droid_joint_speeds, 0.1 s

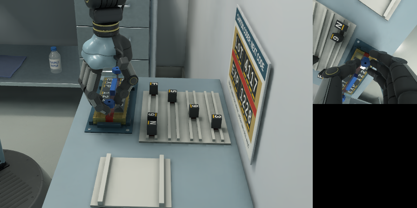R joints -40 51 -37 108 -131 -38 -93, 678 132 75, 0 0 -100, -41 -91 0, 24, tips 0 -23 175, 30 20 177, 0 24 179, -30 18 177. Torso joints 628. Base. Camera 1296 -446 572, -54 66 -52, 77 64 2

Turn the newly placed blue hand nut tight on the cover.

[-0.25, 0.17, -0.35, -0.01, 0.37, -0.23, 1.55, 0.94, 0.000, 0.000, 0.000, 0.000, 0.000, 0.000, 0.000, 0.000, 0.000, 0.000, 0.000, 0.000, 0.000, 0.000, 0.000, 0.00]
